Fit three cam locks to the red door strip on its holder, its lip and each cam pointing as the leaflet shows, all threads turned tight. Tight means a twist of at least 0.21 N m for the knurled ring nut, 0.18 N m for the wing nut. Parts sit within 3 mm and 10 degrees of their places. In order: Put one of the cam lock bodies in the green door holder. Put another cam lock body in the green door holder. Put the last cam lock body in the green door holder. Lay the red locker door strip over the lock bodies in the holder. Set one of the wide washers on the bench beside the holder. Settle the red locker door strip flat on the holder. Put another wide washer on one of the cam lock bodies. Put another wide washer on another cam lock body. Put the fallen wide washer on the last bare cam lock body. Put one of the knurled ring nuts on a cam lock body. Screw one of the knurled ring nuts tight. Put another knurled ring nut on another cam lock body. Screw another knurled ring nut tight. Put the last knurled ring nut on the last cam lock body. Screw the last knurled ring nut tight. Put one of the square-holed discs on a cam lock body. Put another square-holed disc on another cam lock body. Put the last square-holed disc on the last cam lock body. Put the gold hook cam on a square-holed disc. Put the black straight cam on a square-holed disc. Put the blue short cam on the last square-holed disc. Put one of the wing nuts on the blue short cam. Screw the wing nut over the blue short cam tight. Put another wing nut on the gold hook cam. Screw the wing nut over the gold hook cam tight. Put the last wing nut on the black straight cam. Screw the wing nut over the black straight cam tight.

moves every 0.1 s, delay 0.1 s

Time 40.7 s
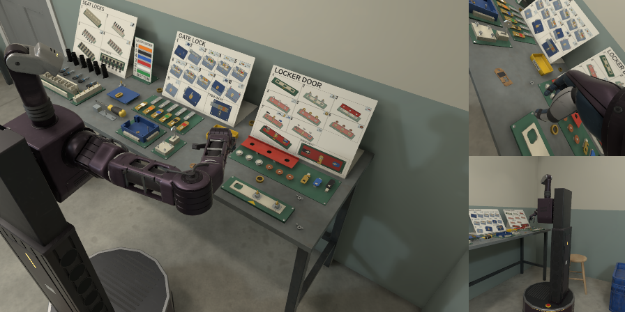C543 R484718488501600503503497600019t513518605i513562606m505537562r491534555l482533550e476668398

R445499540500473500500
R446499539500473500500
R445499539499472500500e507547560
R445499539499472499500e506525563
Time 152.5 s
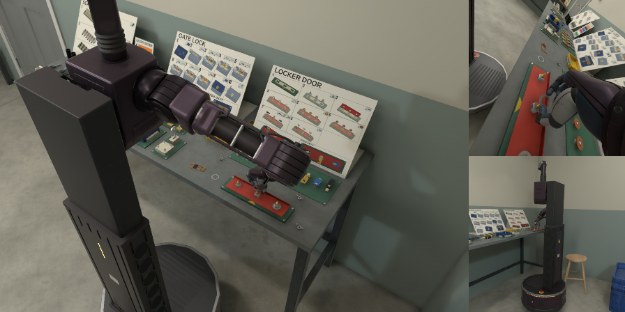C543 R518738463499600500439499579013t515521591i514556592m505538554r492535548l482535544e527646402

R500509500
R499504500i501496498m500499502l501499501
Rr500500501l501499501
hold
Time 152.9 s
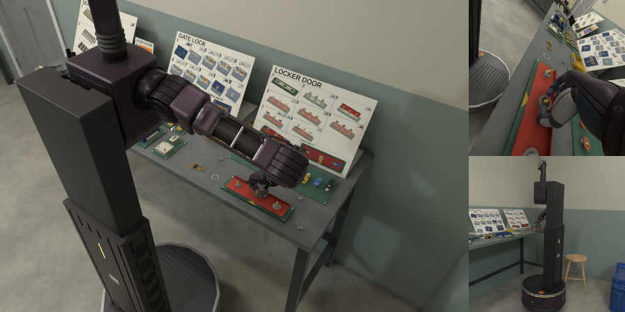C543 R519741462500600500438500578013t514521591i514556592m505537556r492535550l482534545e527648402

hold
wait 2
R500500502
hold
hold
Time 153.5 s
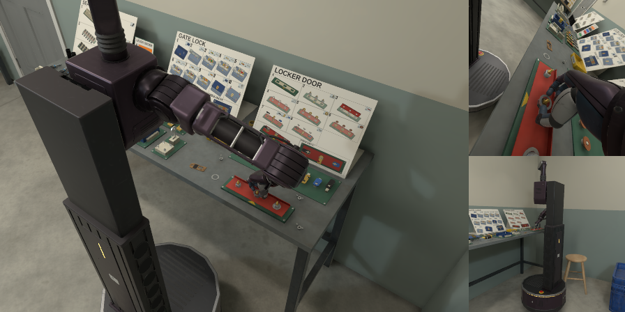C543 R519741462500600500438500578013t514521591i515556592m505537557r492535550l482534546e527648402

R499499501
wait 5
R499500500
R498502500
R498503501
R498504501
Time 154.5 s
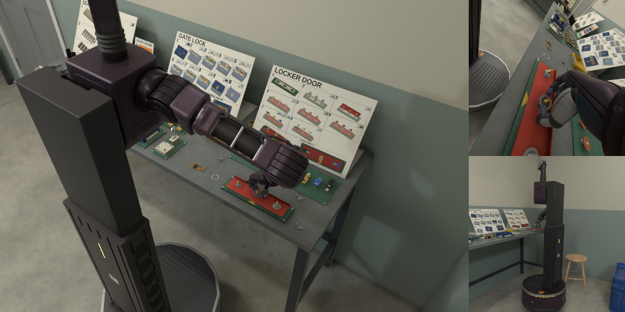C543 R518741462500600500438500578013t514521591i515556592m505537557r492535550l482534546e527649402

R499504501
R500505501
R500505501
R499505501
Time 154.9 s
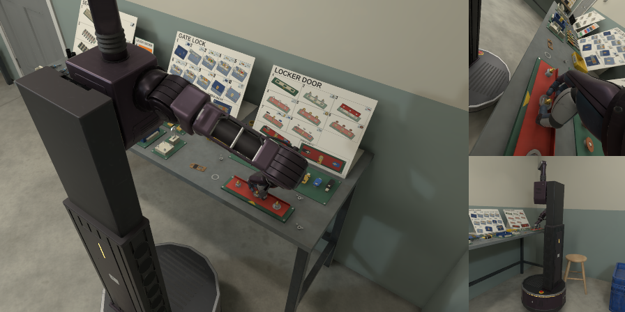C543 R519744463500600500438500578013t514521591i515556592m505537557r492535550l482534546e527650403

R499504500
R499503500
R499502500
R499499500t500502499m500500501
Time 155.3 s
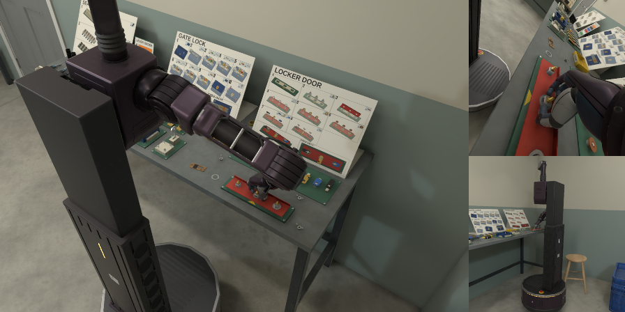C543 R519745463500600500438500578013t514521591i515556592m505537556r492535550l482534546e526651403

R499499500
hold
Rt500502499
hold
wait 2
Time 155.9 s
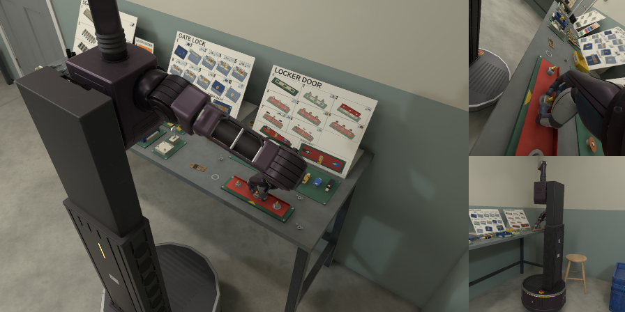C543 R519744463500600500438500578013t514521591i515556592m505537556r492535550l482534546e527651403

R498500500
R498500500499500500500
R498501500i500495498m500500499
R498502500t500503498r500500499l500501499
hold
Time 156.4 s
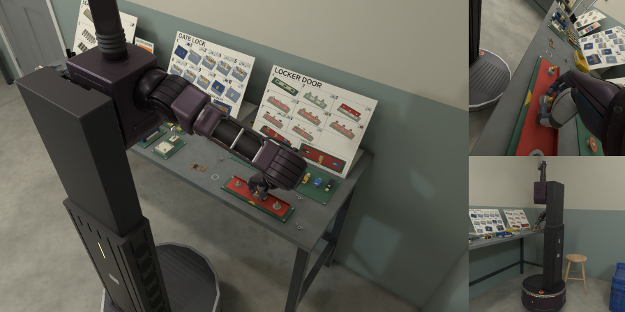C543 R518745463500600499438500578013t514521591i514556592m505537555r492535550l482534546e527651404

Rm500501500r500500498
Rl500500499
Ri501494498
hold
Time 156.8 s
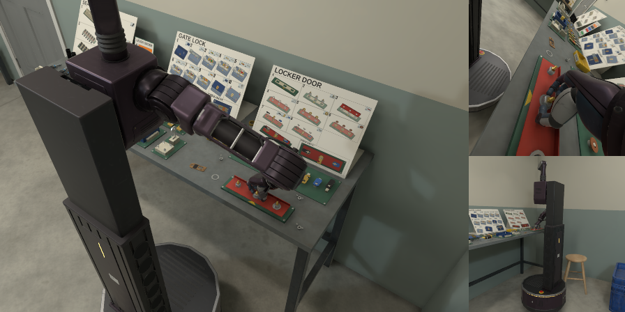C543 R518745462500600499438500578013t515521591i514556592m505538554r492535548l482534544e527651404

hold
hold
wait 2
Rt500502499i501496498m500500499
Rt500501500i500498500m500500499
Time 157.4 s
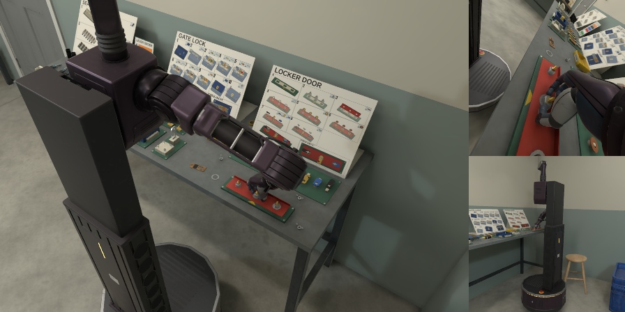C543 R518745462500600499438500578013t515521591i514556592m505538555r492535548l482534544e527651404

Rt500499500i500501500m500500501
Rt500496500i500503500m500500501
Rt499494500i499506500
Ri499507500m500498504r500500502l500499503
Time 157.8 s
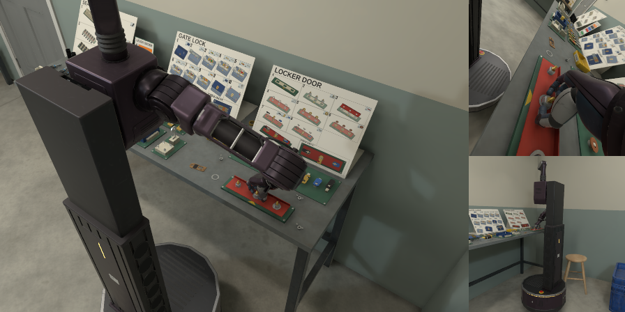C543 R518745462500600499438500578018t515518591i514559592m505538554r492535548l482534544e527651404

Rt499498500m500499504r500500503
Ri500503499m500497507r500499503
Ri500500499m501498507r500500502
R498500500m500501509r500500502l500500501
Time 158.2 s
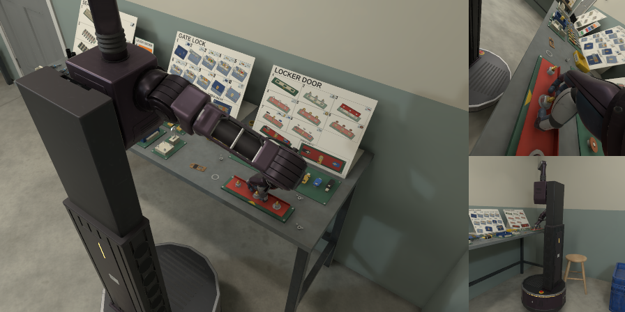C543 R518745462500600499438500578021t514515591i514563591m505535560r492534551l482533547e527651404

R499498501m500503507r500500502l500500501
R499494501l500500501
R498489501m500501503r500500502l500500501
R495479503m500500499r500499502l501499502
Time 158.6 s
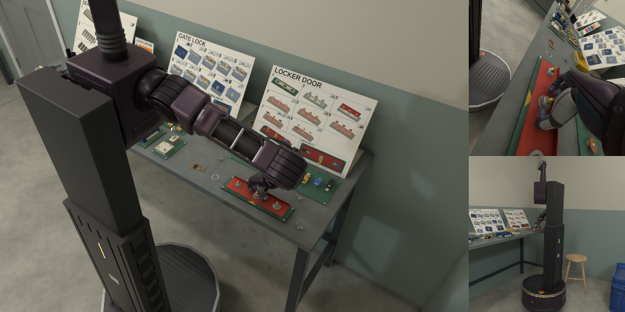C543 R518743462500600499438500578022t514515591i514563591m505538567r492534554l482533548e527650403

R489473508500501500500m500499497
R476476518500504500500m500499496l501500501
R462485528500507500500l500500501
R452493534500508500500
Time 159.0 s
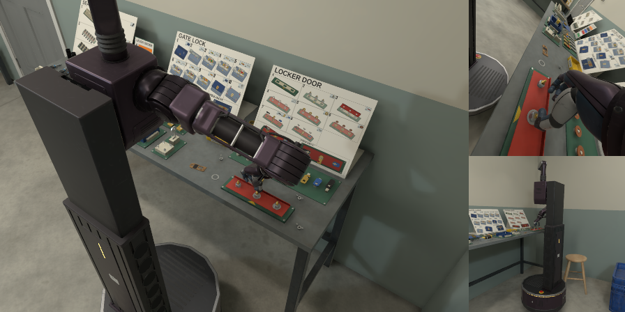C543 R510734469500600499442501581022t514515591i514563591m505537563r492534555l482533550e528646403

R449497536500509500500
R449499536500511500500
R452501535501511500500
R459507531501510500500
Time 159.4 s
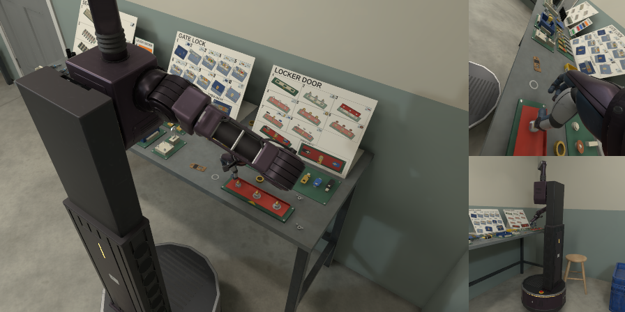C543 R490734483500600499453501588022t514516591i514563591m505536563r492533555l482532550e525660409

R467516525501508500500
R480523515500505500500
R491525506500503500500
R497519501
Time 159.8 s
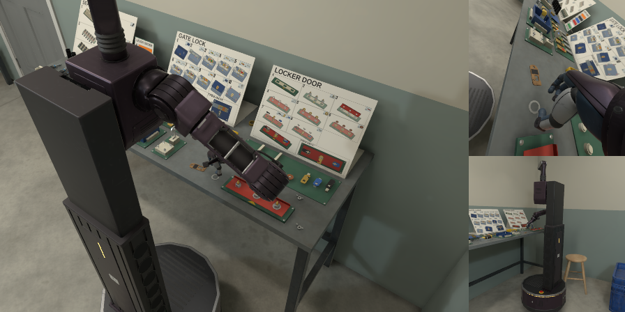C543 R481742490499600499460500592022t514516591i514563591m505536563r492533555l482532550e518673413

R499512500
R499506500
R500503500
hold
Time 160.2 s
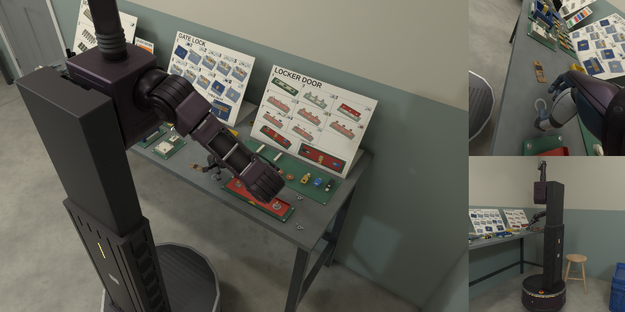C543 R481745490499600500460500592022t514516591i514563591m505536563r492533555l482532550e517675414

hold
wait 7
R500503501500500499500
R501506501
R500509500
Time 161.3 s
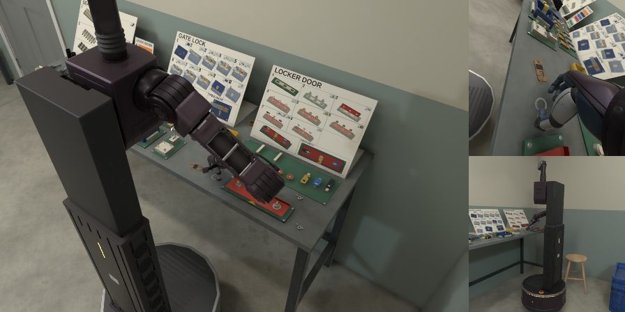C543 R482746490500600500460500592022t514516591i514563591m505536563r492533555l482532550e517675414

R500510500
R499508500
R499505501
R499503501
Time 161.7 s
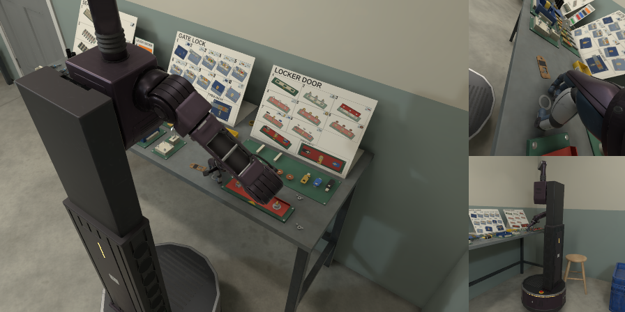C543 R482749490500600500460500592021t514515591i514563591m505536563r492533555l482532550e516677414

hold
Rt500501500
Ri500500501
hold
Rt501505500i501496501
R500501500
Ri500495501
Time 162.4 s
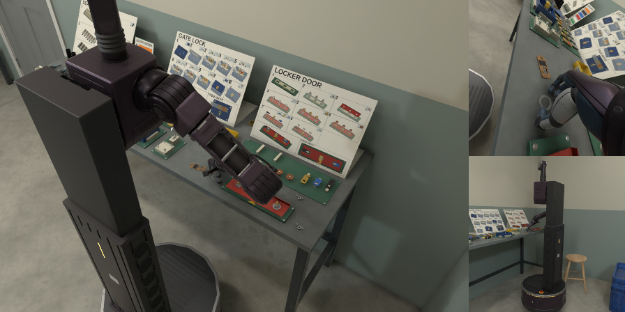C543 R482749490500600500460500592017t514519591i514560591m505536563r492533555l482532550e516677414

Rt500503500i500495500
Ri500495500
Rt500498500i501495500
Rt500499500i500499500
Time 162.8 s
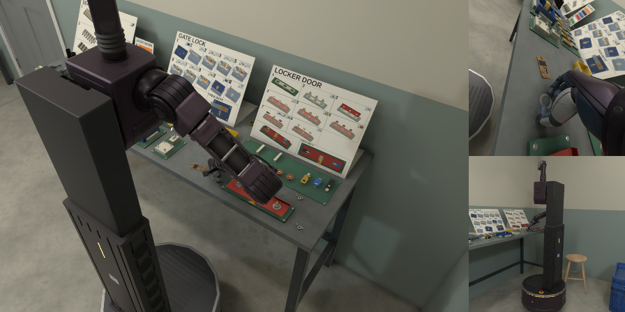C543 R482749490500600500460500592013t514520591i514556591m505536563r492533555l482532550e516677414

Rt500502499i500497499m500500498r500501498l500501498
Rt500504499i500498499m500500497r500500497l501500498
Rt500505498i500496499l501500498
Ri501495499m500500497r500500498l501500498
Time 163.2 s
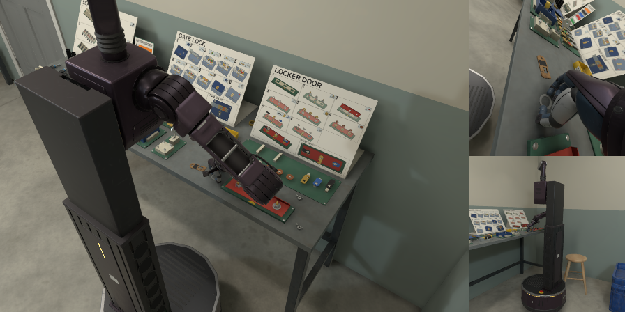C543 R482749490500600500460500592013t514521591i514556591m505536560r492534553l483533548e516677414

Rm500500497r500500498l500500498
Rr500500498l500500498
R500500501m500500497r500500498l500500498
R500495501
R500488500
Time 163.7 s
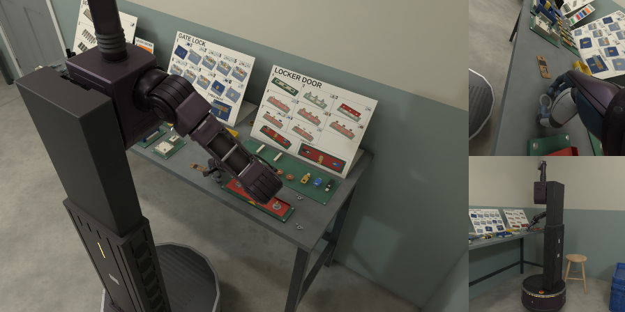C543 R482749490500600500460500592013t514521591i515556592m505537556r492534550l482533546e516676414

R501475500500499500500m500501498r500501499l500501499
R504466497500497500500
R519466486500492500500
R534474475500487500500
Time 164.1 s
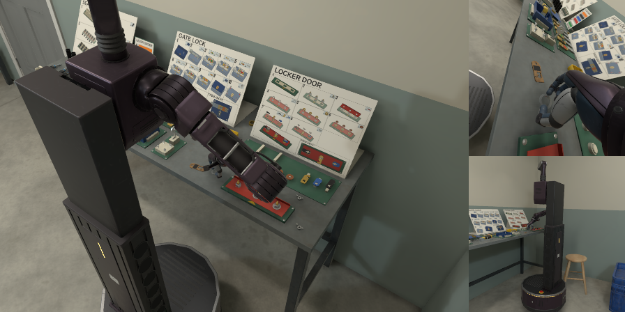C543 R483739489500600500458500591013t514521590i515557592m505537554r492534549l482534545e522668412

R542486470500485500500t501504499i501494497r499501499l500501499
R541498472500487500500t500503500i500497499
R531509480500491500500t500502502i500497502m500499508r500499507l500499506
R516510490t500502501
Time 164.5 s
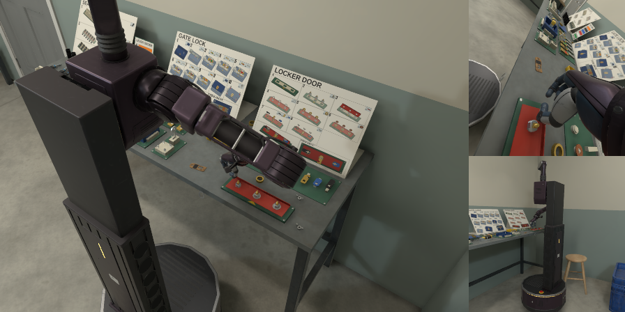C543 R499735477501600500442500581005t515526589i515550590m505537554r491535548l482535544e528652408

Rt500503501i500497502r500499506
Rt500503500i500495500
Rt500504500i501495499
Rt500504500i501495499
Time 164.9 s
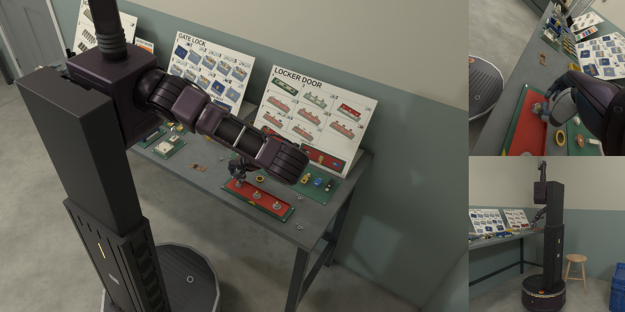C543 R501737475500600500440500580000t514529591i515546592m505536562r492534556l482533550e529652408

Rt500504500
Rt500504500
R499498501t500491500i498513500
R499492501t499484500i497520500
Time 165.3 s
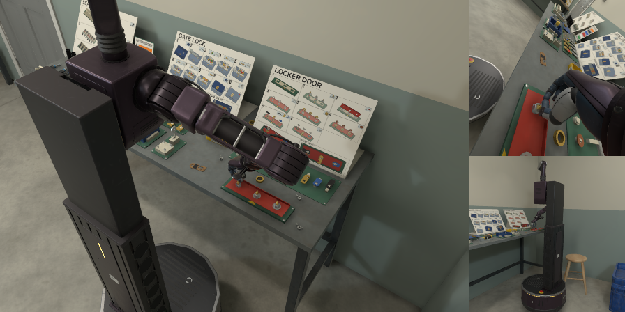C543 R501737475500600500440500580000t514532591i516543592m505536562r492534556l482533550e529652408

R498485499500497500500
R496476497500490500500t499491500
R492473493500482500500
R486478487500474500500
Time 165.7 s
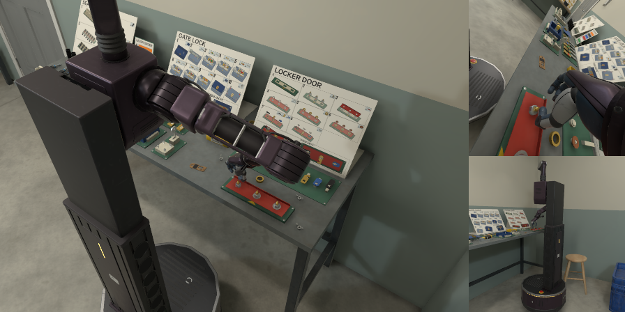C543 R501730474501600500433500574020t513517591i514563592m505537562r492534556l482533550e529647406

R482486483500471500500
R483491483500474501500
R485494486499480501500
R489496490499486500500
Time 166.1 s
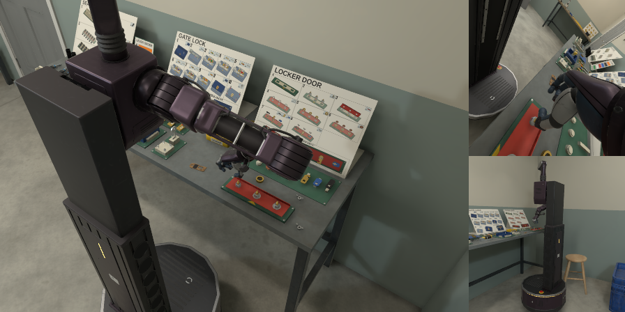C543 R494724468500600501411500546021t513516591i513563592m505537562r492534556l482533550e530645406

R492498493499492500500
R496499497
hold
R499500501500500500500
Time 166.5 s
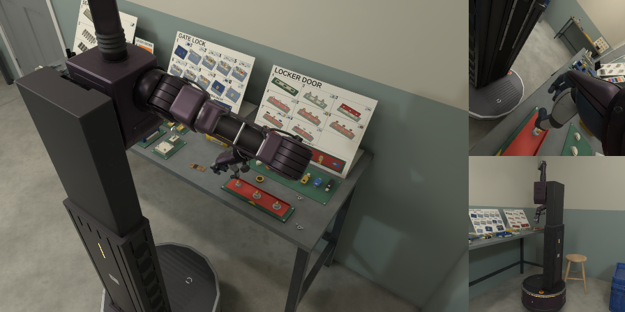C543 R492723465500600500407500537021t513516591i513563592m505537562r492534556l482533550e530645406

R499500501
hold
B494502500
B481505500
B466508500
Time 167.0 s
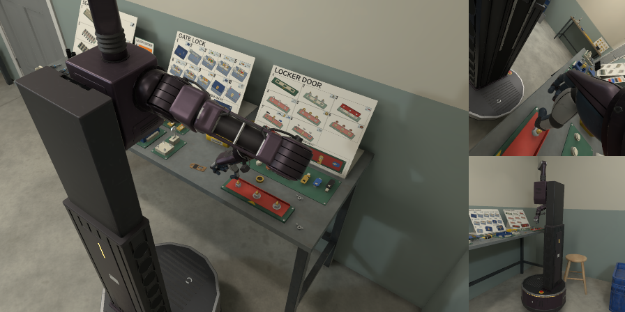C543 R491724465500600500407500537021t513516591i513563592m505537562r492534556l482533550e527645403

B454511500
B447513500
B446513499
B451512499
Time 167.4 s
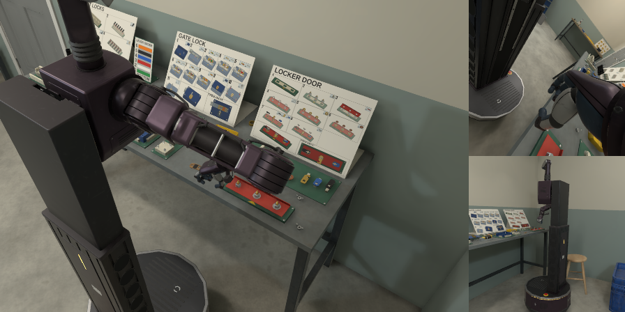C543 R474723451500600500407500537021t513516591i513563592m505537562r492534556l482533550e510645389

B461510500
B475506500
B490502500
hold
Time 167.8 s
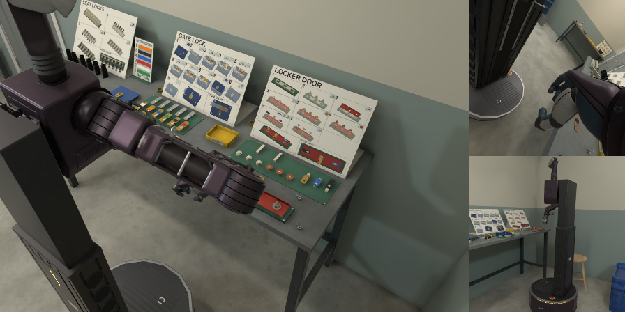C543 R462723441500600500407500537021t513516591i513563592m505537562r492534556l482533550e501645382

hold
hold
hold
hold
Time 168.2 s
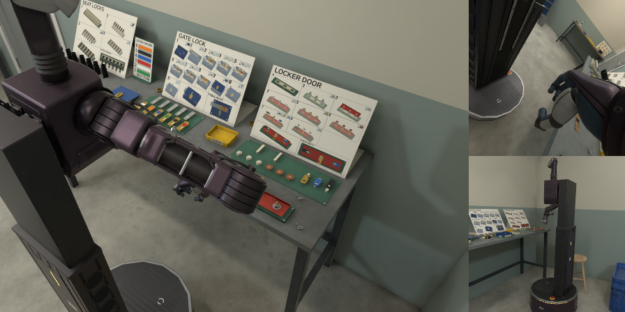C543 R463724442500600500407500537021t513516591i513563592m505537562r492534556l482533550e501645382

hold
hold
hold
hold
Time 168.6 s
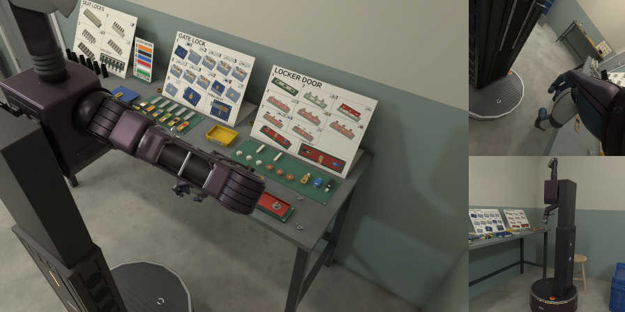C543 R463724442500600500407500537021t513516591i513563592m505537562r492534556l482533550e501645382

R499502500
R499505501e500505500
R499508501e500509499
R499512501e500512499
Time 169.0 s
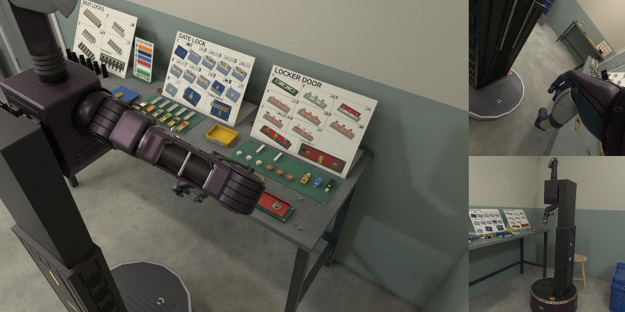C543 R463725442500600500407500537021t513516591i513563592m505537562r492534556l482533550e501647382

R499515500e500515499
R499519500e500518499
R499522501e500521500
R500524501e500523501
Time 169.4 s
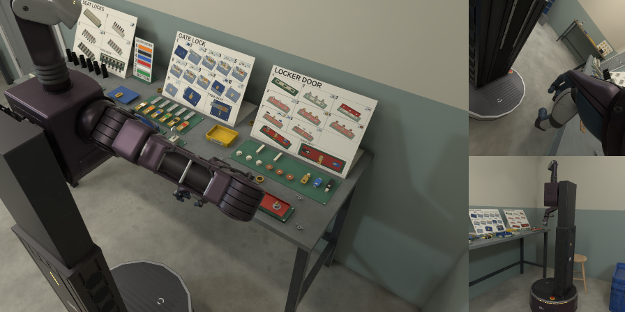C543 R463732442500600500407500537021t513516591i513563592m505537562r492534556l482533550e501654382

R499527501e500525501
R499527500e500525500
R499525500e500524499
R500523500e500523499
